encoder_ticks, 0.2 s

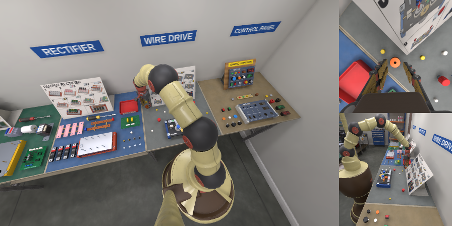R joints -21 34 29 72 0 45 62, 655 246 894, 0 0 -100, -65 -76 0, 50. Torso joints 254. Base. Camera 45 180 1729, 49 -12 -86, -23 -97 0
1804,2430,2381,2864,2047,2564,2757,50,254,0,0,2048

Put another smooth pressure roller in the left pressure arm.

1805,2438,2382,2859,2047,2559,2756,50,254,0,0,2048
